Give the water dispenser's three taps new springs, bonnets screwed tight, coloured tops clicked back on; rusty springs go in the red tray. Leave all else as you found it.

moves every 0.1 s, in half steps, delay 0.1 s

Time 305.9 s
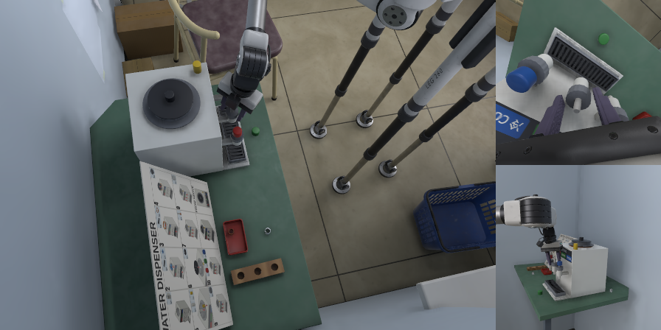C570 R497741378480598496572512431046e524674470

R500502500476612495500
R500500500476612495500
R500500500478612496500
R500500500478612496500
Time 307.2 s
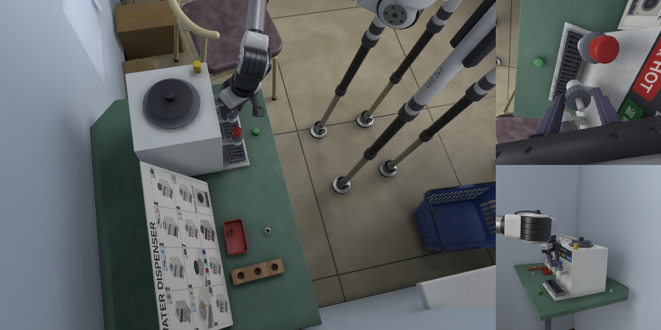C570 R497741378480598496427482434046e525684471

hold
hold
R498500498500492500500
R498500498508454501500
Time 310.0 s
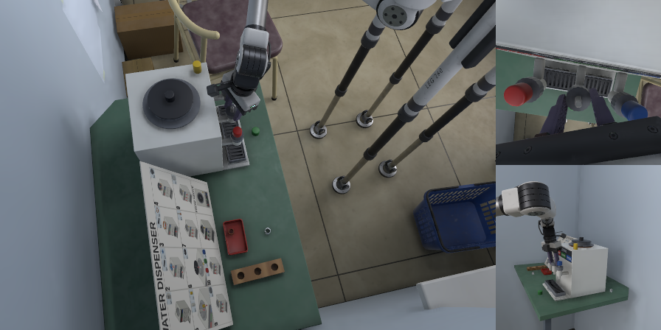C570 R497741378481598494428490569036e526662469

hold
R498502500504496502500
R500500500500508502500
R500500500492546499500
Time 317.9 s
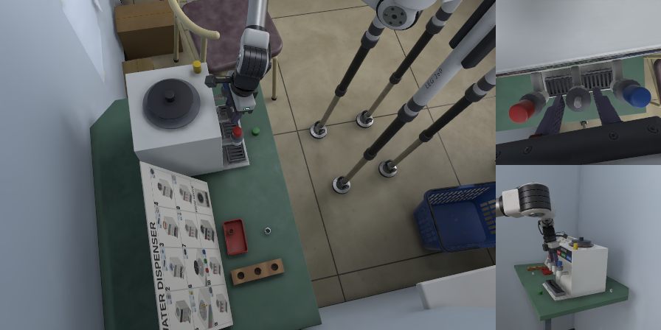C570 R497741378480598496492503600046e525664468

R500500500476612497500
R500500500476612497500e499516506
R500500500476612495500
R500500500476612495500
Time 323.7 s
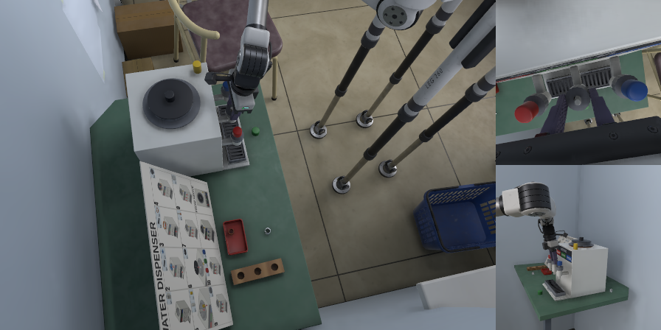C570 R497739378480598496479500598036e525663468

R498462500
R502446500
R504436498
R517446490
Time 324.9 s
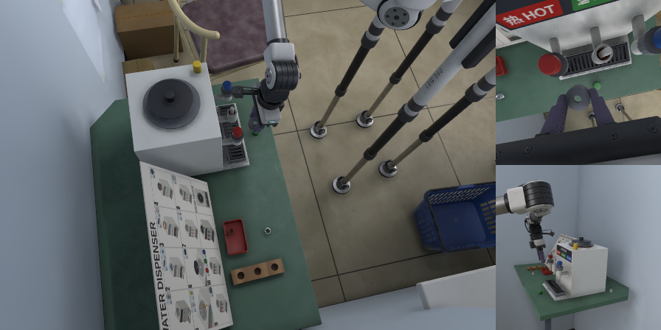C570 R515744368480598496480500598036e521664458

R521600488
R517594490
R515584492e489556477
R511570493e494552483
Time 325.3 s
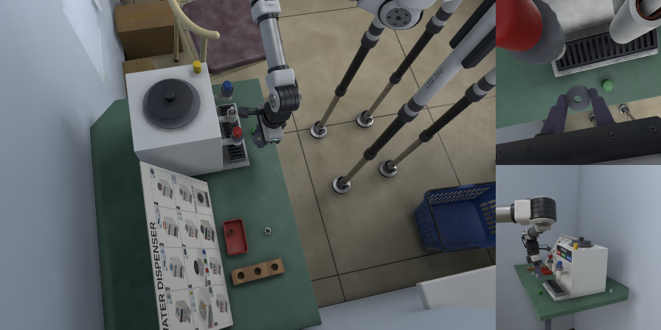C570 R519765366480598496480500598036e517676452

R509560495
R504552498
R502540500
R500528500
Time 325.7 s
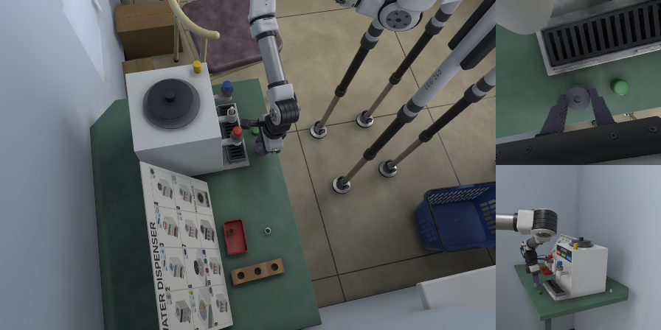C570 R521776365480598496480500598036e517682450

R500512500500500500510
R500504500
hold
R500504500500500500500
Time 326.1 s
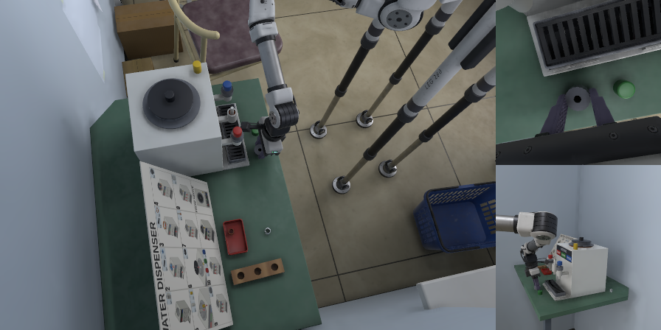C570 R521779365480598496480500598036e517684449

hold
hold
hold
hold
R500480500
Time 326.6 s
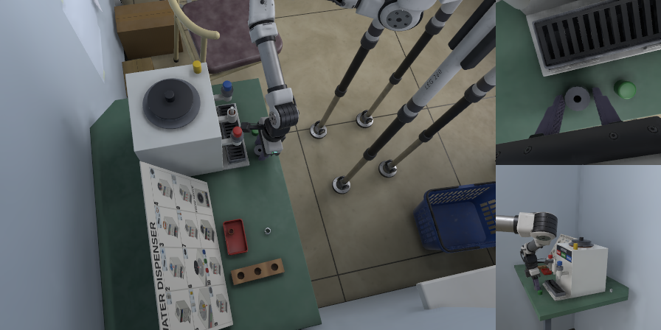C570 R521780365480598496479500598046e517685449

R500456502
R496430504
R491412509500500500478
R484402518
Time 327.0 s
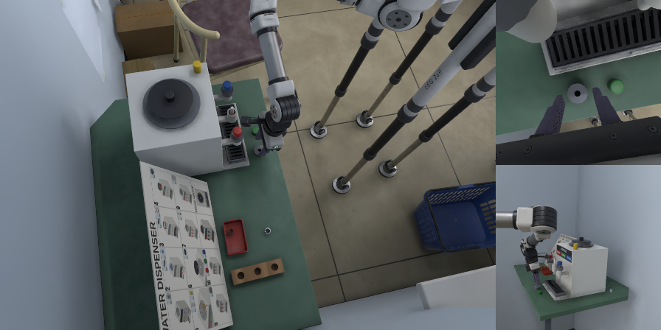C570 R520769366480598496480500598046e517679451

R479402528
R472402533e526444551
R470404535
R466406536
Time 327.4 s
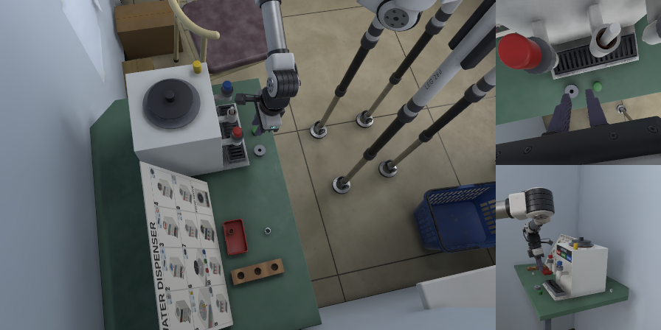C570 R515748372479598496480500598024e522665460

R462410536
R446424528
R434444517
R439470505
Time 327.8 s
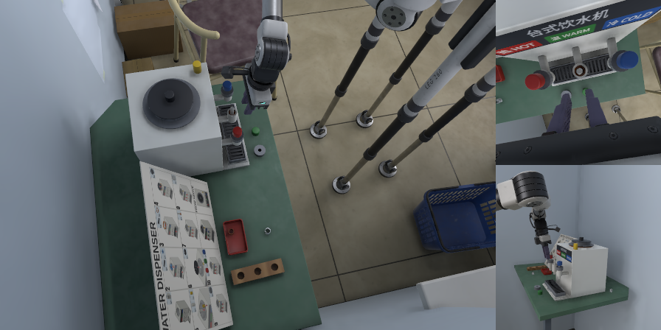C570 R506730378479598495480500598024e528656469

R454490499
R474498497
hold
hold
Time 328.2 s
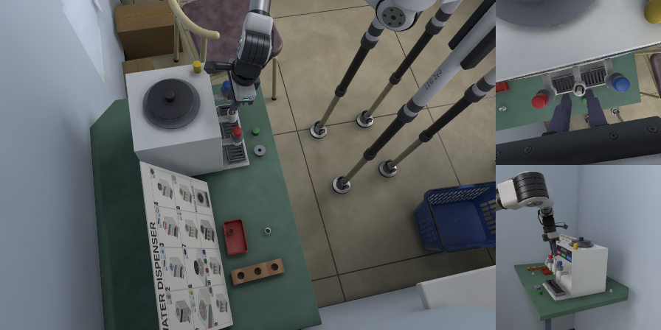C570 R497728378480598496480500598024e528655469

hold
R500512500
R500526500
R502534500
R502534500
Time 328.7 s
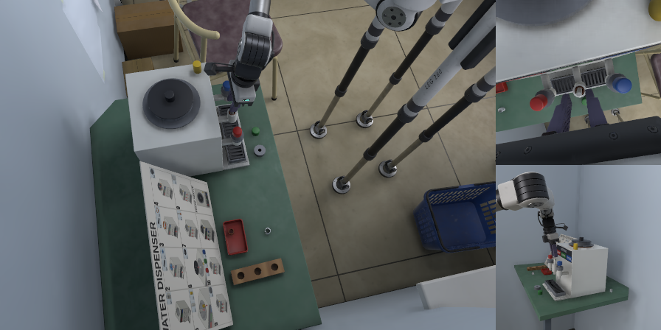C570 R497731378479598496480500598024e527657469

R500532500
R500530500
R500520500
R500510500
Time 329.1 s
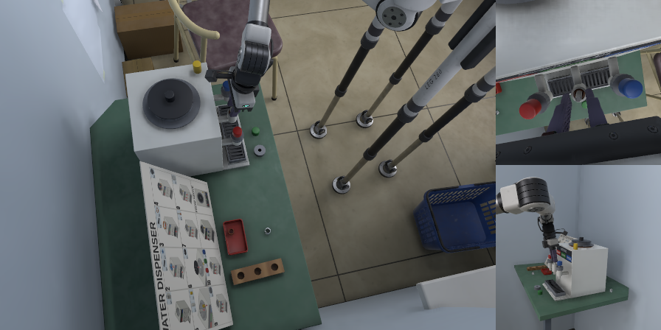C570 R497737378479598496480500598024e526660468

hold
R500500500
R500500500500500500483
hold
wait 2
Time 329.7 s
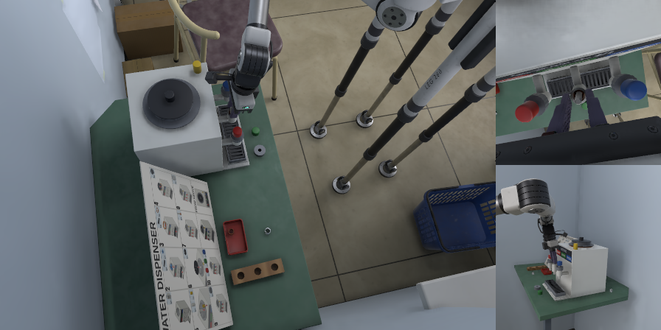C570 R497738378479598496480500598024e526660468

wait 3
R500500500500500500497
R500500500500500500497
R500500500500500500497
hold
R500498500
R500482500
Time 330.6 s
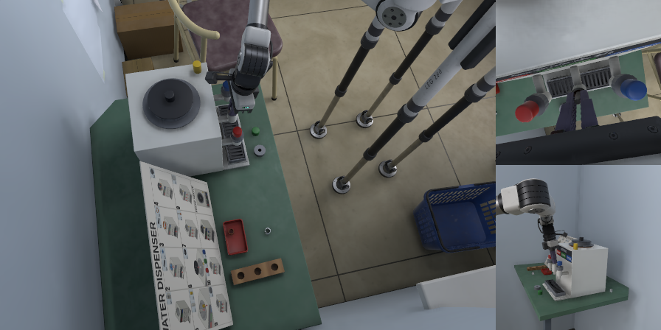C570 R497738378479598496480500598008e526660468

R500462500
R500446500
R501436494
R505426472
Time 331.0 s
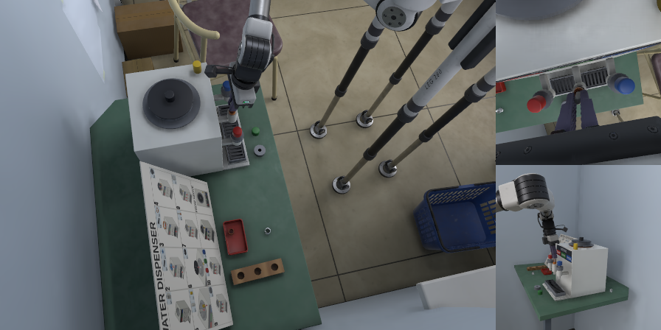C570 R498728378479598496480500598008e528655468

R510426445e485488458
R516446417e468512432
R520472400e464512409
R520500392
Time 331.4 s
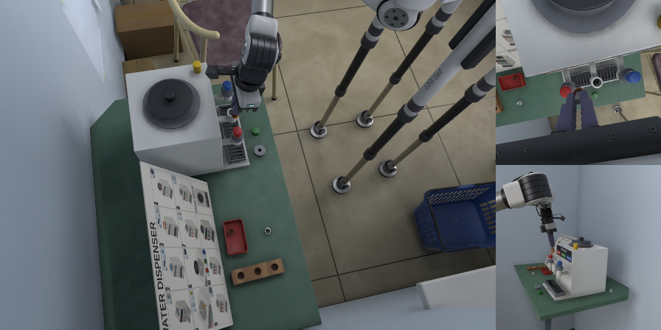C570 R501716362480598496480500598008e523655455

R521520390
R520538394
R520548398
R520552400
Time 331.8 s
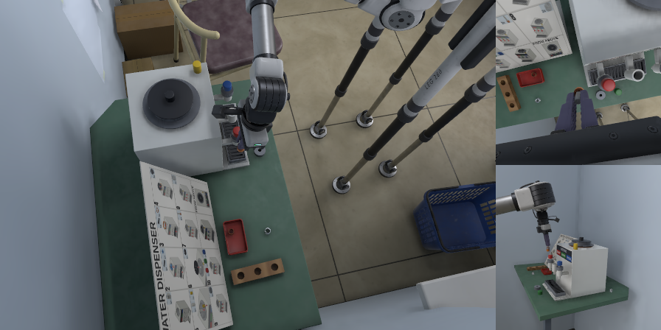C570 R504722342480598496480500598008e519657438

R520552400
R520554400
R519554402
R520554400
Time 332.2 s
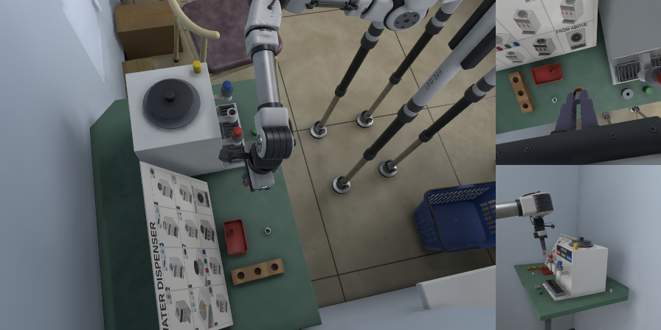C570 R509734318480598496480500598008e518665411

R518554399
R518554399
R517552401
R519554402
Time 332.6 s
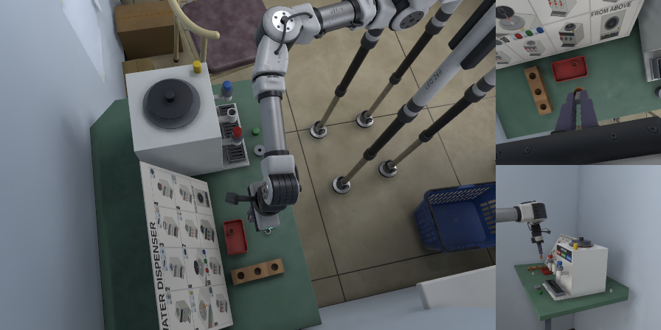C570 R513744299480598496480500598008e522672394

R520554400
R517552401
R514548409
R512538429
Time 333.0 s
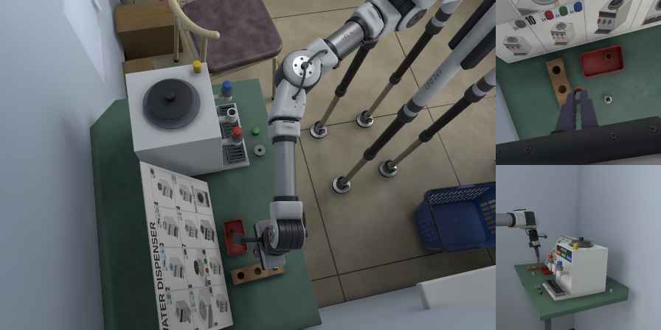C570 R517755279480598496480500598008e534682373

R508528451
R501514476
R499504492
R498500500500500500500
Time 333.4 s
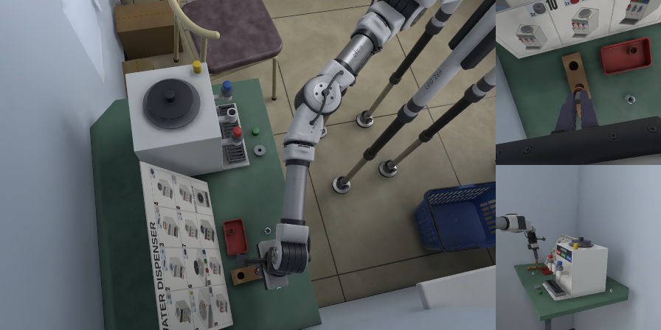C570 R519760270480598496480500598008e547688361

hold
R500500500
R500502500
R500514500
R500528500
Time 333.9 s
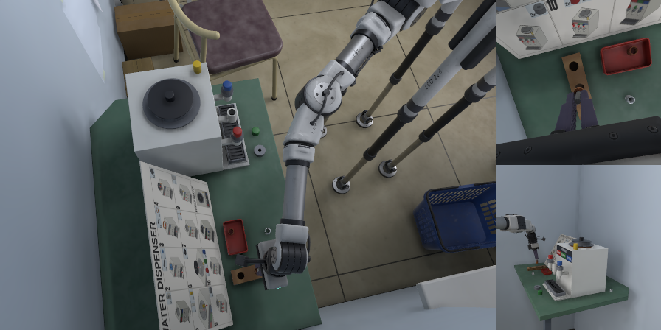C570 R519760270480598496480500598008e547688360

R500536500
R500536500
R500534500
R500528500
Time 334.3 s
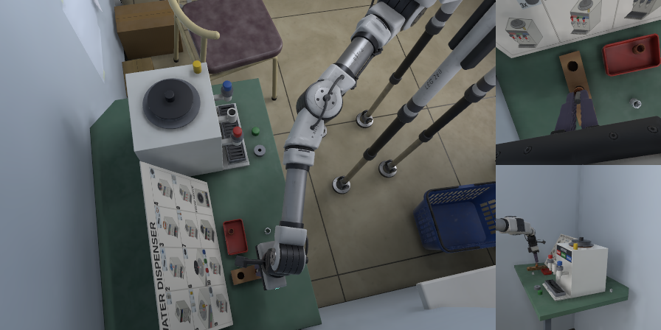C570 R519767270480598496480500598008e549693359

R502520500
R502512500500500500521
hold
hold
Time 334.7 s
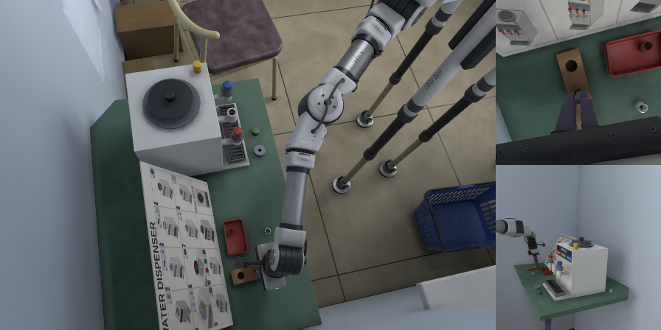C570 R519771270480598496480500598008e550694359

hold
hold
hold
hold
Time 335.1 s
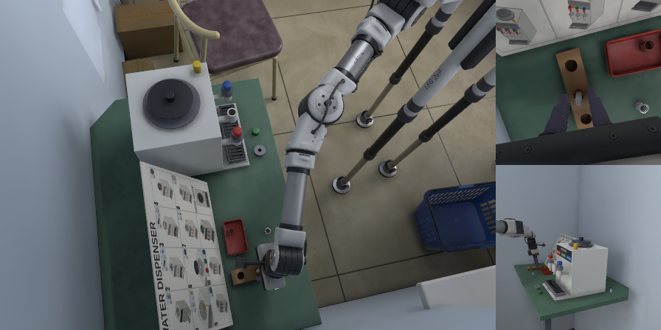C570 R519771270480598496480500598029e550694359

hold
hold
R498514500
R498526500
R500524500
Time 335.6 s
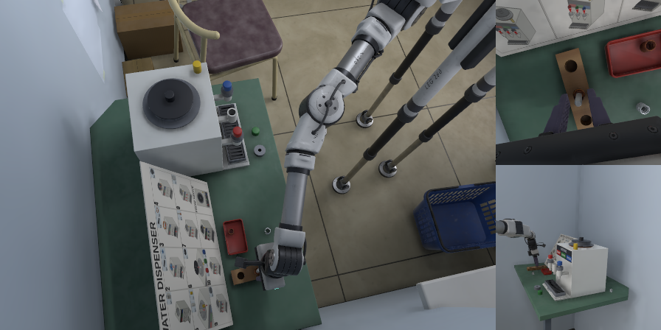C570 R519774270480598496480500598029e551696358

R500512500
hold
hold
R500502500500500500480
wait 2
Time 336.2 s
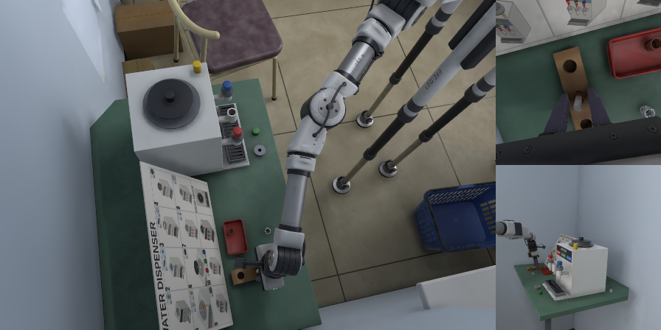C570 R518775270480598496480500598029e552697358

hold
hold
hold
hold
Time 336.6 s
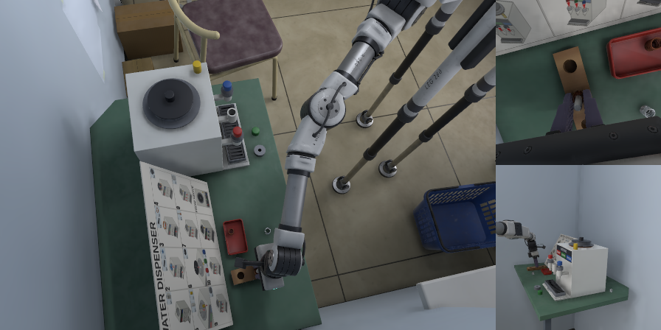C570 R518775270480598496480500598017e552697358

hold
R500482500
R500464500
R498446500
R500444500500500500500
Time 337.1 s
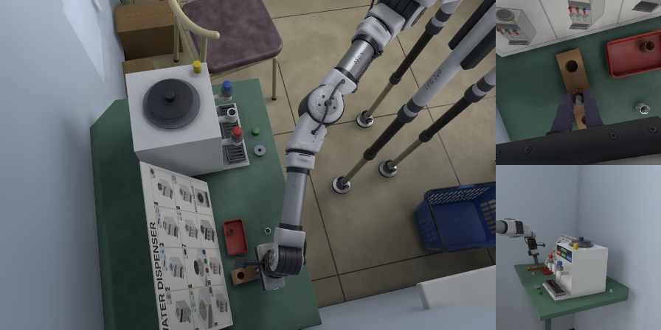C570 R518769270480598496480500598017e549693359

R500446500
R498456504
R488476519
R476498535
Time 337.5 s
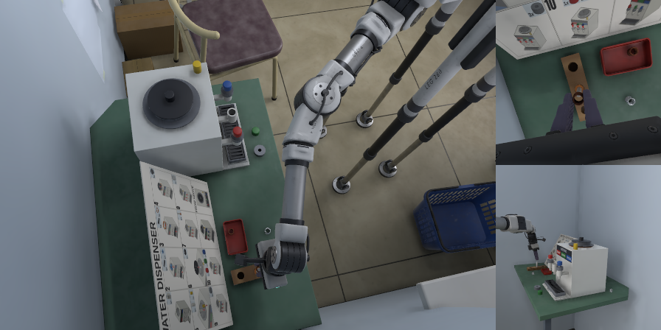C570 R518760270479598496479500598017e547688361

R459516556
R452524571
R447526578500502500500
R449526575
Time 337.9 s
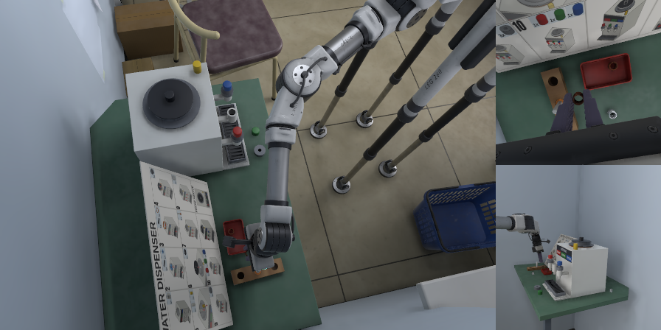C570 R508764285479598496480500598017e533687376

R461520558
R475514539
R488506521
hold
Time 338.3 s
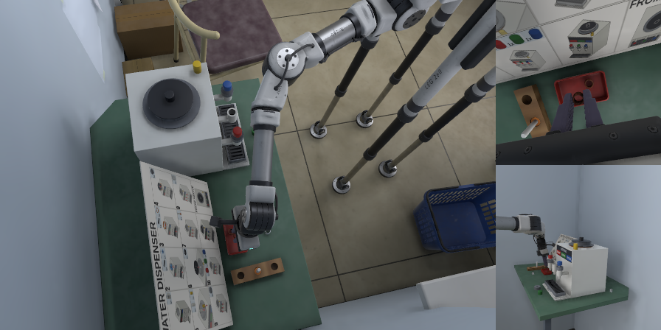C570 R502767294479598496480500598017e527687384

R498500500
hold
R502502502
R507510513
